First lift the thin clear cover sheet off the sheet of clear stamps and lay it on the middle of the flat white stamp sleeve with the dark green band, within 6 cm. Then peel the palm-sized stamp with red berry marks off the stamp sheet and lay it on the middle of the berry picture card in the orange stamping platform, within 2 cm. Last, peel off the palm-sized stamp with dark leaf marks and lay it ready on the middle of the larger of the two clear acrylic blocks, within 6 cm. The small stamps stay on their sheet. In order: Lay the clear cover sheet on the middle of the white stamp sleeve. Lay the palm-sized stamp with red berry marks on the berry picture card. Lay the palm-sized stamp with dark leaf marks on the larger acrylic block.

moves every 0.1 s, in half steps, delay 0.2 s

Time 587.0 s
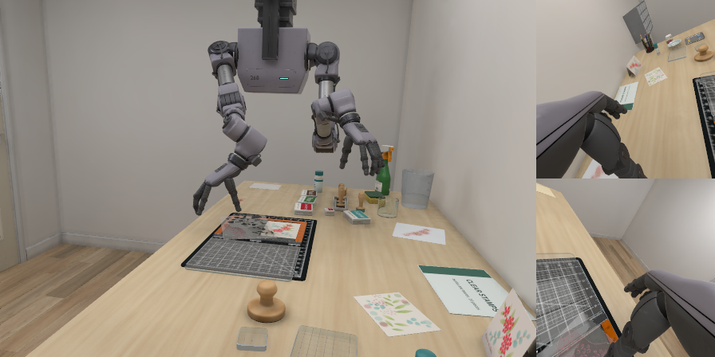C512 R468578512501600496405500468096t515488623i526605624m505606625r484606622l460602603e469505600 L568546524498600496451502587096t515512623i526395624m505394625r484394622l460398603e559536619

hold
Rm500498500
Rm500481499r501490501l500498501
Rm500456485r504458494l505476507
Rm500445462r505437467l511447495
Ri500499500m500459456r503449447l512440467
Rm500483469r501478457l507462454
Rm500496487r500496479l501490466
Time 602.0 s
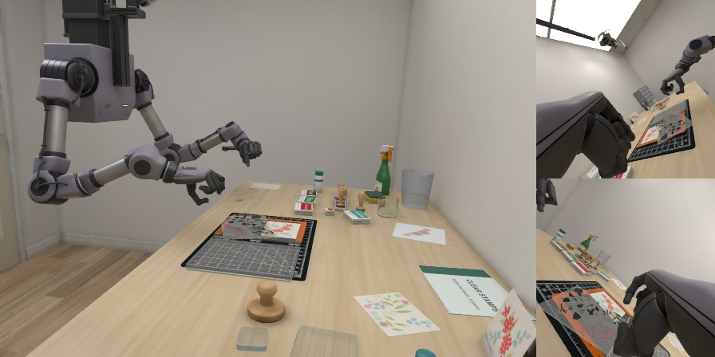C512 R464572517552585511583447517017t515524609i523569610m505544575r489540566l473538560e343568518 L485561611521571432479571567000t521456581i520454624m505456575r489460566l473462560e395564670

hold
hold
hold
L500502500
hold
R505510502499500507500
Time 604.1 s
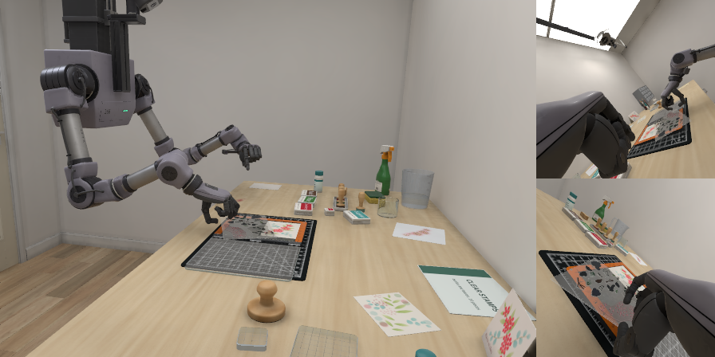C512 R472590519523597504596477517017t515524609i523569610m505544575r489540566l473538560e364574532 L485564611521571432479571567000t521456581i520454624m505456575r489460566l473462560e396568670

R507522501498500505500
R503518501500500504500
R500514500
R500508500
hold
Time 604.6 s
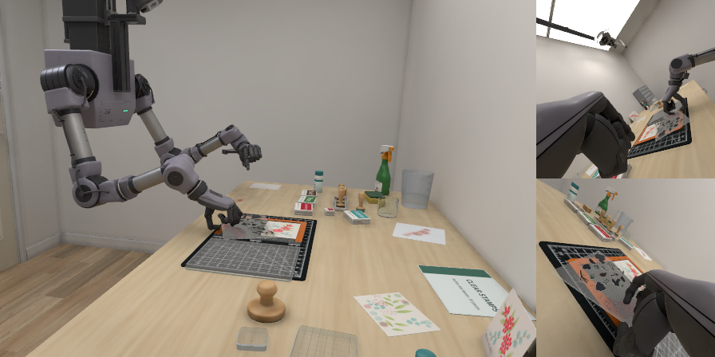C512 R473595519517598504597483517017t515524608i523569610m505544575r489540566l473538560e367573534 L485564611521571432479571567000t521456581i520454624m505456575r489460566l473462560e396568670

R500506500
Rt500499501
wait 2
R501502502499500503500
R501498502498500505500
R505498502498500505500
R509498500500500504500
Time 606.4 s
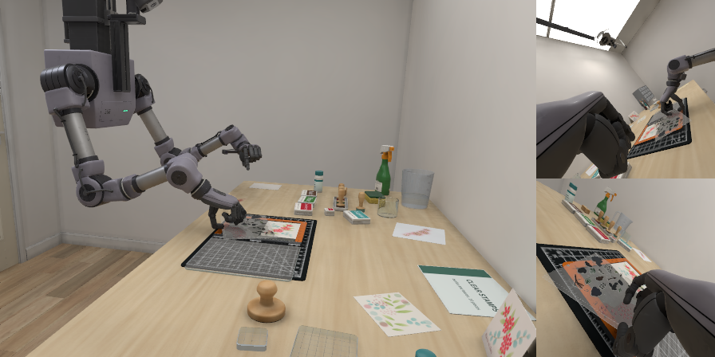C512 R476594519520598504596479517018t515524609i523569610m505544575r489540566l473538560e370572534 L485564611521571432479571567000t521456581i520454624m505456575r489460566l473462560e396568670

R503480501504500470500
R506478499506500473500
R511478500506500473500
R512480502505502472500
R514482503504502470500
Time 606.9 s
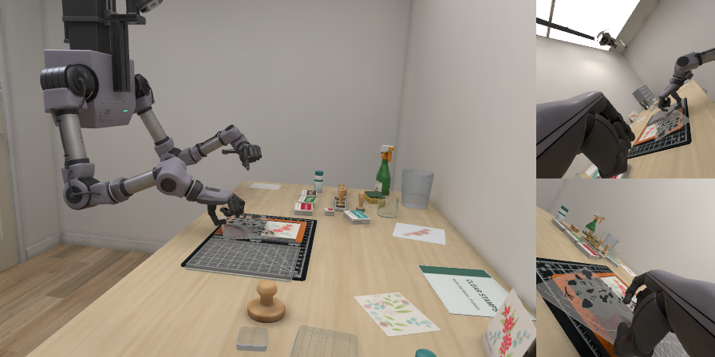C512 R478588520543590508589456516018t515524609i523569610m505544575r489540566l473538560e361574532 L485564611521571432479571567000t521456581i520454624m505456575r489460566l473462560e396568670

R519486505505500472500
R523494503503498477500
R523500503503500481500
R524506505502500488500
R524510505502500495500
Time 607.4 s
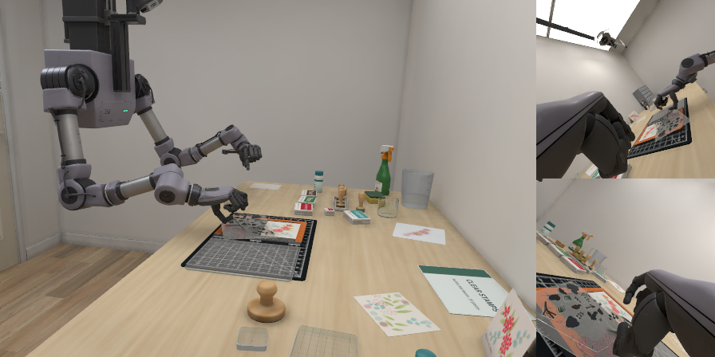C512 R483584520563577511576436514018t515524609i523569610m505544575r489540566l473538560e358575531 L485564611521571432479571567000t521456581i520454624m505456575r489460566l473462560e396568670

R521508504501500497500
R516508502
R510506502
hold
hold
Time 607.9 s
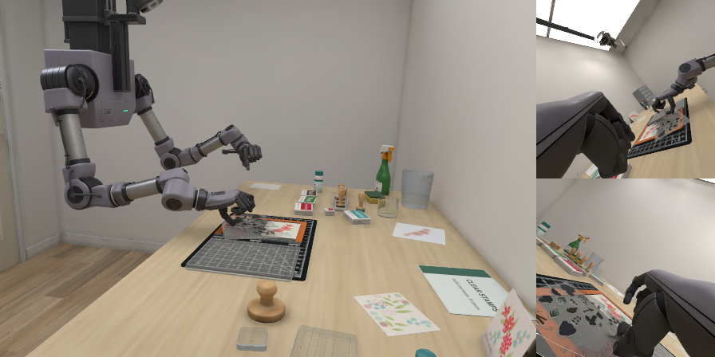C512 R489586521566574512573433513018t515524609i523569610m505544575r489540566l473538560e362574532 L485564611521571432479571567000t521456581i520454624m505456575r489460566l473462560e396568670

hold
Rt500504500i500496500
Rt500505500i499495500
Ri499495500
Ri499495500
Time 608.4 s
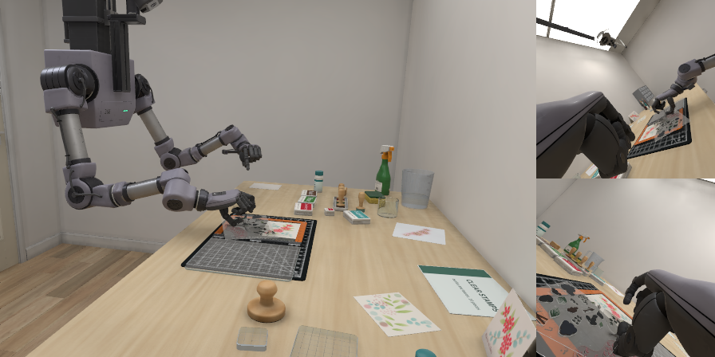C512 R489587522566574512573433513015t515526609i523567610m505544575r489540566l473538560e362574532 L485564611521571432479571567000t521456581i520454624m505456575r489460566l473462560e396568670

Ri499495500
Rt500502500i499495500
Rt500503500i499495500
Rt500504500i499495500
Rt500504499i499494499
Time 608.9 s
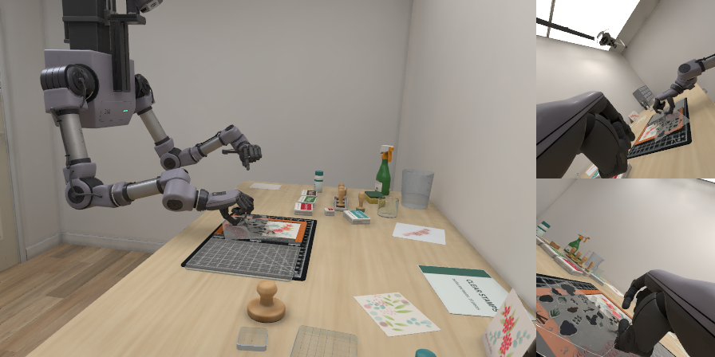C512 R489587522566574512573433513007t515529609i522559610m505544575r489540566l473538560e362574533 L485564611521571432479571567000t521456581i520454624m505456575r489460566l473462560e396568670

Rt500504499i499494499
Rt500504500
Rt500504500
Rt500504500i500499500
Rt500505500
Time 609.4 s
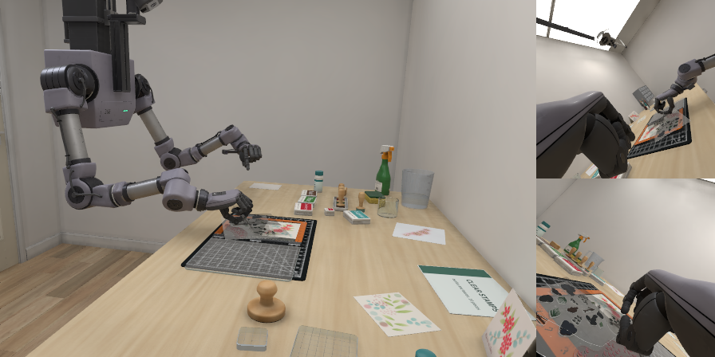C512 R489587522566574512573433513000t515535609i521551609m505544575r489540566l473538560e362574533 L485564611521571432479571567000t521456581i520454624m505456575r489460566l473462560e396568670

Rt500500499
Rt501503498i500496498m500500499r500500499l500500499
Rt501507496i499493496m500500497r500500497l500500497
Rt501510495i499492494
Rm500500497r500500497l500500497
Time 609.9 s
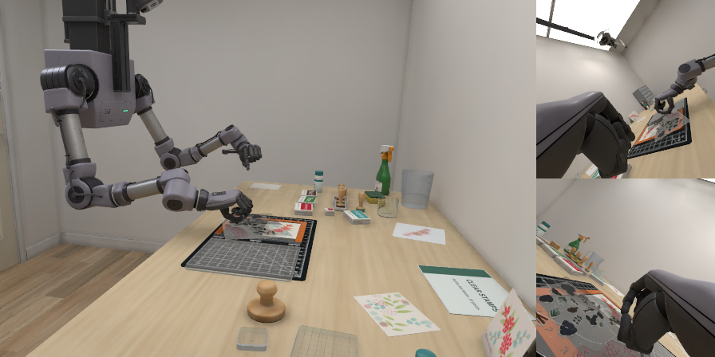C512 R489587522566574512573433513000t515538608i521549609m505544574r489540566l473538559e362574533 L485564611521571432479571567000t521456581i520454624m505456575r489460566l473462560e396568670

R502494499t502510495i499491494m500500497r500500497l500500498
R504484500501500497500m500500497l500500498
R509470500500500496500m500500497r500500497l500500498
R512458502500502496500m500500497l500501498
R518448501500502496500m500500497r500501497l500501498
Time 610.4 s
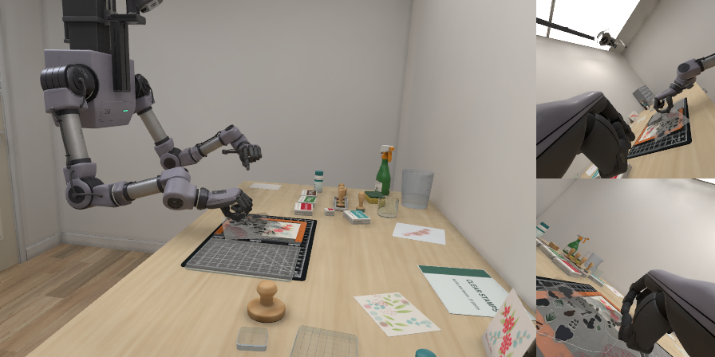C512 R490584522567574512573432512000t515539608i521549609m505544569r489540561l473538555e363574532 L485564611521571432479571567000t521456581i520454624m505456575r489460566l473462560e396568670

R523440503500504496500
R528436503501506497500m500500497r500501498l500501498
R531430506501508497500
R534430507499510498500
R535426506499512498500m500501499r500501499l500501499
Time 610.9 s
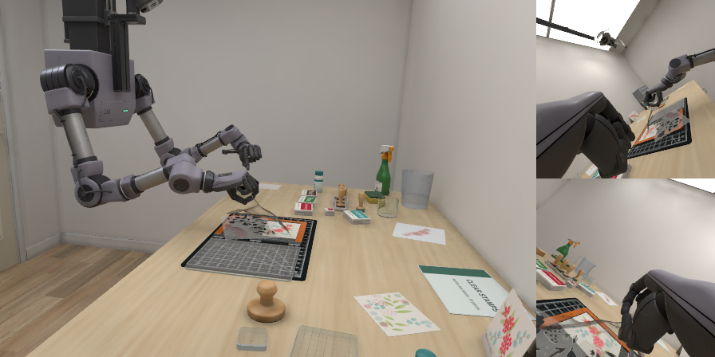C512 R495570522569571510571430510000t515539608i521549609m505544564r488541557l472539552e369573535 L485564611521571432479571567000t521456581i520454624m505456575r489460566l473462560e396568670

R535424506500514500500
R535424505500516500500
R530432504500516500500
R524446505500514500500
R515462504500510500500
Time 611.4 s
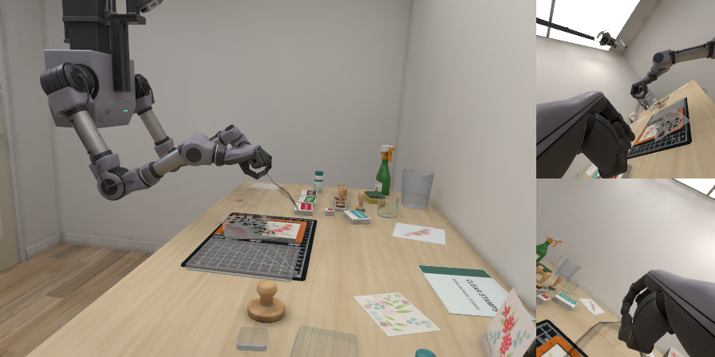C512 R504551523571571502571429501000t515539608i521549609m505545563r488542556l472540551e382568543 L485564611521571432479571567000t521456581i520454624m505456575r489460566l473462560e396568670

hold
hold
hold
R500500500
hold
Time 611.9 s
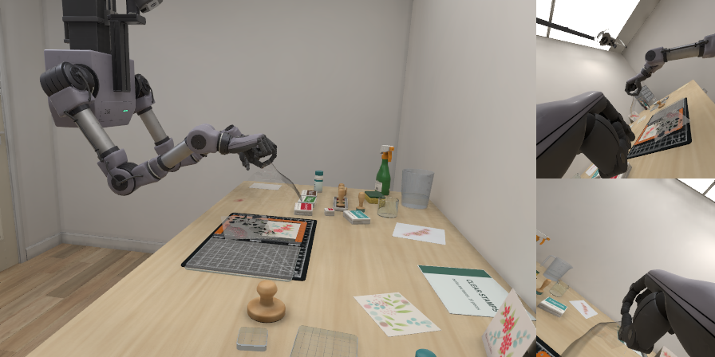C512 R507544524570571498571430497000t515539608i521549609m505545563r488542556l472540551e389565548 L485564611521571432479571567000t521456581i520454624m505456575r489460566l473462560e396568670

B504498500
B510495500
B518491500
B526487500
B533483499
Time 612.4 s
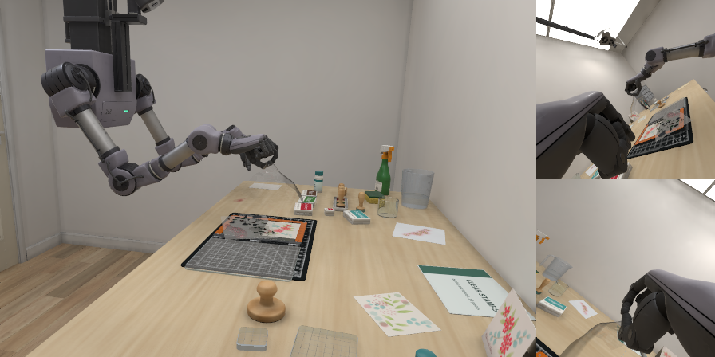C512 R509544522570571498571429497000t515539608i521549609m505545563r488542556l472540551e390565547 L487564609521571432479571567000t521456581i520454624m505456575r489460566l473462560e397568669

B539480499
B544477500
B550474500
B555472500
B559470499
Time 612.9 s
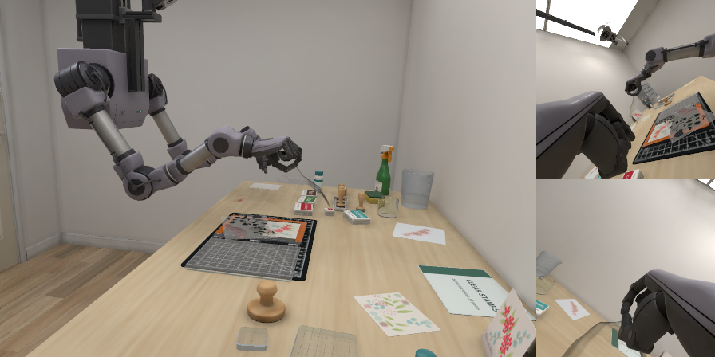C512 R526544510571571498571429497000t515539608i521549609m505545563r488542556l472540551e406565535 L505564596521571432479571567000t521456581i520454624m505456575r489460566l473462560e413568658

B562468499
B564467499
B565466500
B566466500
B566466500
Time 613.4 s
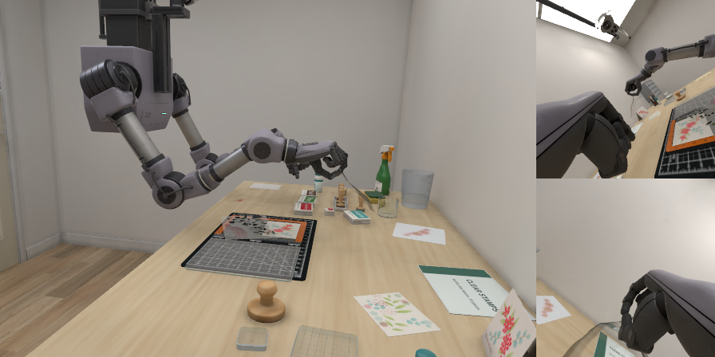C512 R555544488571571498571429497000t515539608i521549609m505545563r488542556l472540551e434565515 L534564575520571432479571567000t521456581i520454624m505456575r489460566l473462560e442568637

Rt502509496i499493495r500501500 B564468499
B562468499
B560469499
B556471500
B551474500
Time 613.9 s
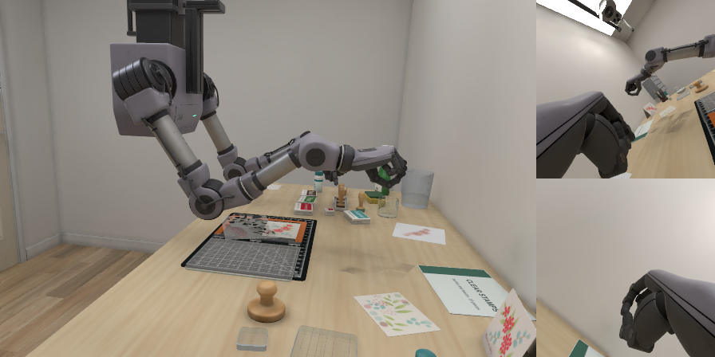C512 R586544466571571498571429497000t514541607i521548608m505545563r488543556l472540551e465565493 L565564553520571432479571568000t521456581i520454624m505456575r489460566l473462560e473568615

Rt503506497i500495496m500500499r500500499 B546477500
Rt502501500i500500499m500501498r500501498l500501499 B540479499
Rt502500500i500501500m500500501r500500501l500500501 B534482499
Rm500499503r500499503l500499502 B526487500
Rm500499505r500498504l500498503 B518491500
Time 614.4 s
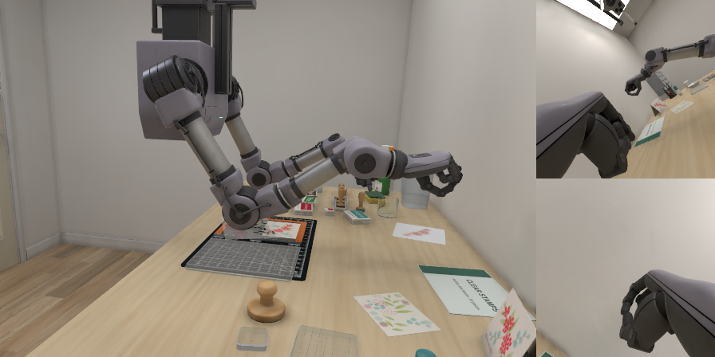C512 R608544450571571497571429497000t514541607i521549609m505545562r488544555l472541550e488565476 L587563537520571432479571567000t521456581i520454624m505456575r489460566l473462560e496568598

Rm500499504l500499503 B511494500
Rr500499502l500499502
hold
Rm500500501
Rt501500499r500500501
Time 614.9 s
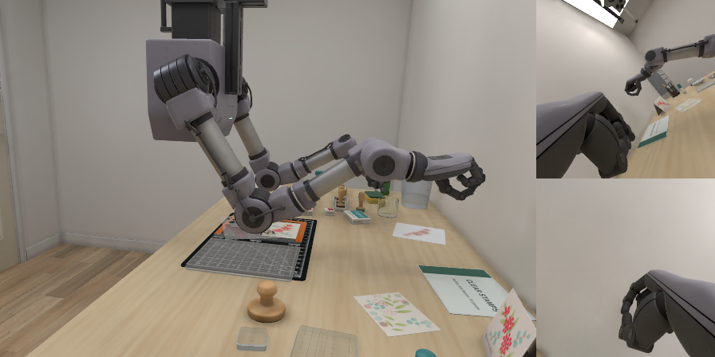C512 R614544445571571497571429497000t514540608i521550609m505544567r488541559l473539554e496565470 L593564532520571432479571567000t521456581i520454624m505456575r489460566l473462560e504568592

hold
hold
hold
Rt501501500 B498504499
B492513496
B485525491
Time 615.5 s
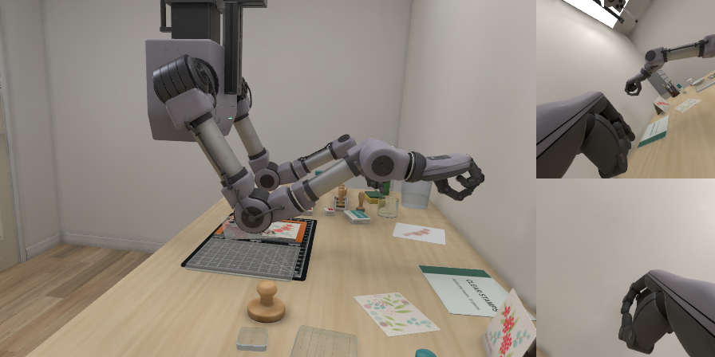C512 R614544445570571497571429497000t515539607i521550609m505544568r488541560l473539554e496565470 L593564532520571432479571568000t521456581i520454624m505456575r489460566l473462560e504568592

B479536487
B474545484
B470553482
B467557480
B466558480
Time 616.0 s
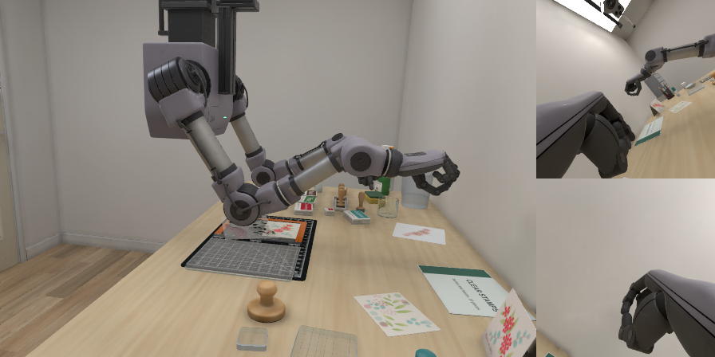C512 R604544456570571495571429494000t515539607i521550609m505544568r488541560l473539554e488565483 L587564544517571431482571568000t521456581i520454624m505456575r489460566l473462560e501568605

Rt501502499 B467557480
B470552482
Rt501502500 B474545484
B480534488
Ri500499499 B487523492
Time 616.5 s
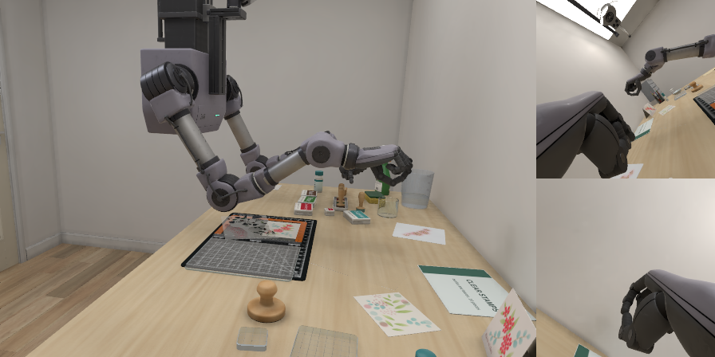C512 R587544478570571490570430489000t515540607i521550609m505544568r488541560l473539554e473565512 L576564566513571431487571570000t521456581i520454624m505456575r489460566l473462560e494568633

B493512496
hold
hold
hold
hold
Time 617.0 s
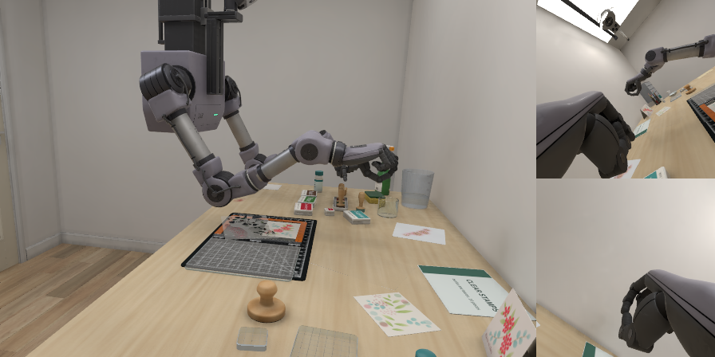C512 R582544484570571488570429488000t515540608i521550609m505544568r488541560l473539554e469565523 L573564572511571430488571570000t521456581i520454624m505456575r489460566l473462560e493568644

hold
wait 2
Rt500499501i500502503m500499501
Rt500488511i501516514m500497514r500497507l500499503
Rt499473517i503538518m500515542r501497530l502494518
Rt500455513i504547511m500548553r498531557l499510544
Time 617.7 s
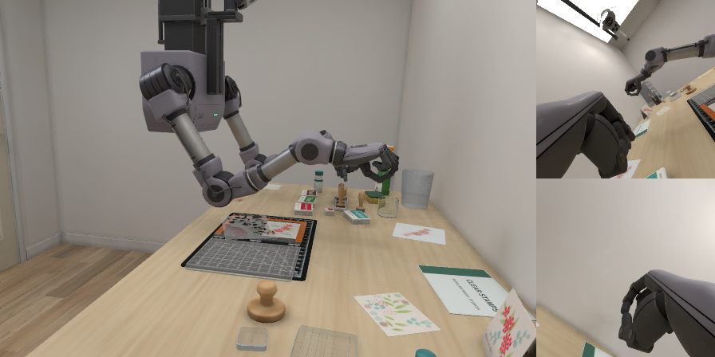C512 R583544483570571488570429488000t514539609i521551611m505543569r488541561l473539554e469565523 L573564572511571430488571570000t521456581i520454624m505456575r489460566l473462560e493568643

Rt501460504i504538500m500561539r496558552l492545550
Rt501476499m500548515r495566527l487566529
Rt501491498i501507498m500520502l490550505
Rt500497499i500501500m500508499r499514498
Rr500504499l498508496
